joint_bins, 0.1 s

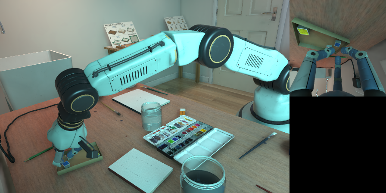R joints 15 48 44 -25 62 10, 681 -289 45, 14 -48 -87, 95 -18 26, 19, tips 0 -18 146, 15 9 147, -15 9 147. Torso joints 61. Base. Camera 784 232 409, -57 -72 -39, -76 65 -7

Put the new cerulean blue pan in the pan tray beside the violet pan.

128 129 129 128 127 129 35 128 128 128 128 128 128 128 128 128 128 128 128 128
